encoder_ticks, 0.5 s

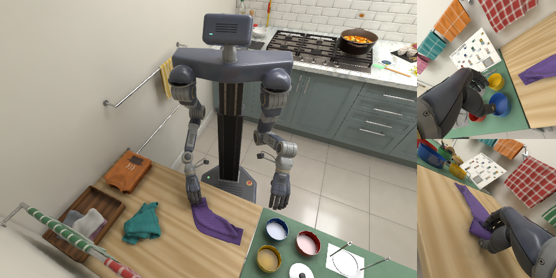R joints 3 -25 -3 92 70 -23 -82, 389 -113 804, 39 18 -91, 83 37 43, 29, tips 15 26 124, 21 69 126, 4 69 125, -13 70 121, -27 71 109. L joints 19 -1 1 125 18 -79 -20, 429 253 1003, 18 -2 -98, -98 8 -18, 47, tips 15 -16 125, 21 -78 125, 4 -78 125, -13 -78 122, -28 -80 109. Torso joints 683. Base. Camera 883 104 1899, -64 -17 -75, -19 98 -6
2084,1765,2020,3099,2850,1785,1113,29,15,26,124,21,69,126,4,69,125,-13,70,121,-27,71,109,2262,2034,2055,3467,2254,1147,1820,47,15,-16,125,21,-78,125,4,-78,125,-13,-78,122,-28,-80,109,683,0,0,2048

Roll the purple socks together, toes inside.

2084,1767,2018,3095,2853,1788,1110,17,15,30,125,21,60,126,4,62,125,-13,64,121,-28,64,109,2262,2035,2055,3467,2254,1146,1820,47,15,-15,124,21,-78,125,4,-78,125,-12,-78,121,-28,-80,109,683,0,0,2048
